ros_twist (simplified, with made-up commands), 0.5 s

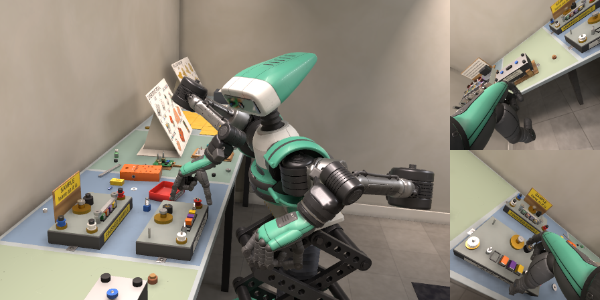R 381 129 112, 2 2 -100, 94 -35 1, 65, tips 15 -7 124, 15 102 125, 6 43 74, -10 40 66, -22 39 59. L 283 580 167, 1 0 -100, -99 16 -1, 23, tips 16 -20 107, 17 -73 108, 6 -43 74, -10 -40 66, -22 -39 60. Base. Camera 545 1279 663, -21 -92 -33, -98 20 5

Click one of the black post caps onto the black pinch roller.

right_twist: {linear: {x: 0.007, y: -0.017, z: 0.027}, angular: {x: 0.00, y: 0.00, z: 0.00}}
right_gripper: {position: 0.058}
right_thumb: {thumb_x: -0.002, thumb_y: 0.018, thumb_z: 0.002}
right_index: {index_x: -0.002, index_y: -0.031, index_z: 0.001}
right_middle: {middle_x: 0.000, middle_y: 0.000, middle_z: 0.000}
right_ring: {ring_x: 0.000, ring_y: 0.000, ring_z: 0.000}
right_little: {little_x: 0.000, little_y: 0.000, little_z: 0.000}
left_twist: {linear: {x: 0.000, y: 0.000, z: 0.000}, angular: {x: 0.00, y: 0.00, z: 0.00}}
left_gripper: {position: 0.023}
left_thumb: {thumb_x: 0.000, thumb_y: 0.000, thumb_z: 0.000}
left_index: {index_x: 0.000, index_y: 0.000, index_z: 0.000}
left_middle: {middle_x: 0.000, middle_y: 0.000, middle_z: 0.000}
left_ring: {ring_x: 0.000, ring_y: 0.000, ring_z: 0.000}
left_little: {little_x: 0.000, little_y: 0.000, little_z: 0.000}
cmd_vel: {linear: {x: 0.000, y: 0.000}, angular: {z: 0.000}}
